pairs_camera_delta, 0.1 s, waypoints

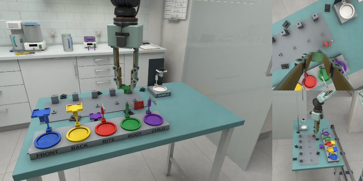R -43 -30 731, -2 90 44, 97 13 -21, 46. Base. Camera 411, 2 -91 -41

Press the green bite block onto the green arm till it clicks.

position x=+21 y=+1 z=-98 rotation rx=+0.1 ry=-26.6 rz=-11.8 grip=-8 | base forward=+0 left=-1 turn_left=+0.0
